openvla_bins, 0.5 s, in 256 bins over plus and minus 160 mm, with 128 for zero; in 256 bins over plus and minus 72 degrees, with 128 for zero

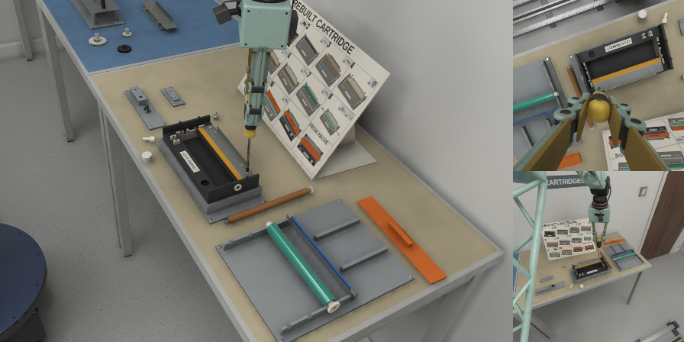R -7 -125 1040, -9 74 66, -7 -67 74, 30. Base. Camera 818, 8 -75 -66

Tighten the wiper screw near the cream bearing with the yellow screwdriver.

129 127 127 134 74 80 31 128 128 128
